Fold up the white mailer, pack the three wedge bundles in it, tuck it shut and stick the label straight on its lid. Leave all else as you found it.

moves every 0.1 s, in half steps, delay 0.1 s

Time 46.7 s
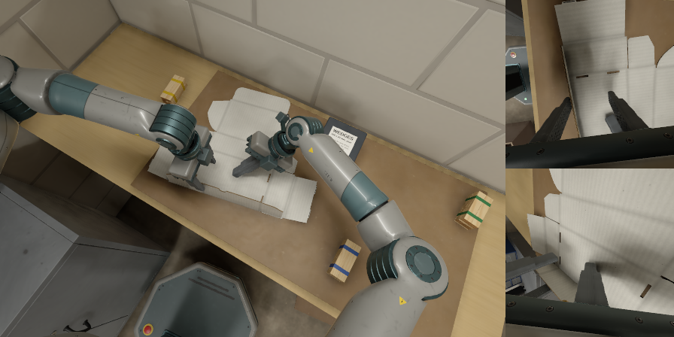C568 R486684319434574489574563477000e567623249 L467676316505600498532500595075e380601332

L511524540502500496500e500510500
L509524534
L507522526
L505520525
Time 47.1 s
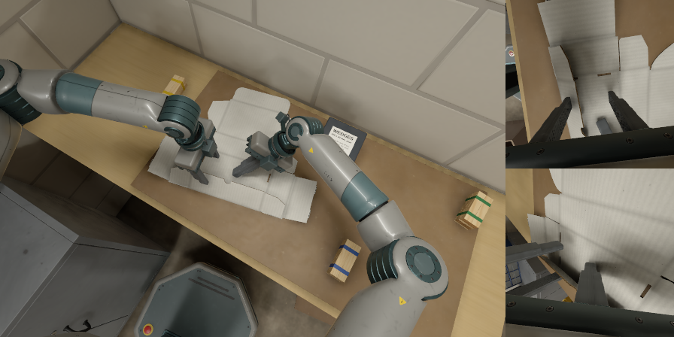C568 R486684319434574490574563477000e567623249 L468678321506600496532502595077e380602332

L503512515
L499500506
L494488490
L489478474
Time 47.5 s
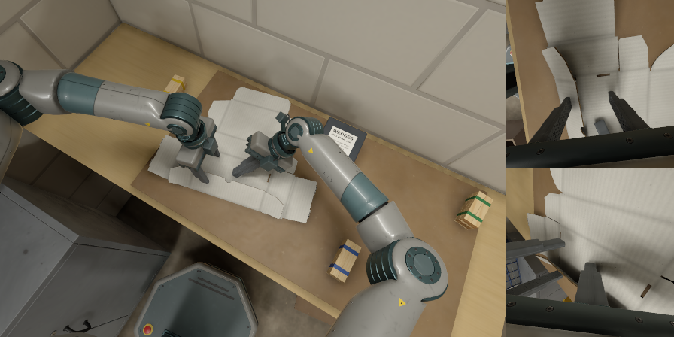C568 R486684319434574490574563477000e567623249 L468679321506600495532503595076e380602332

L485474460509500500500
L481476454512500502500
L482482452515500501500
L483488455518500500500
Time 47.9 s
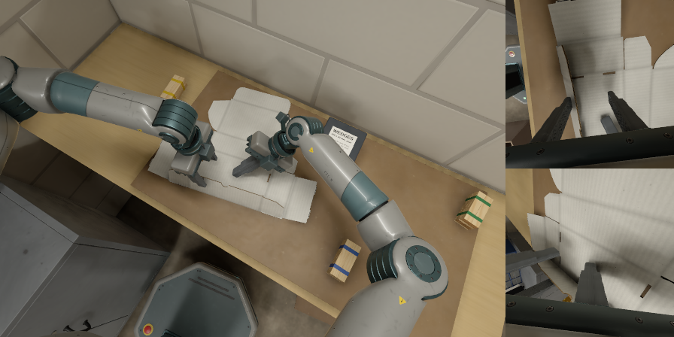C568 R486684319434574489574563476000e567623249 L466675316505600500532498595075e380599332

L489474465516500499500
L491452479509502500500
L493434505504526502500
L491430534500556504503
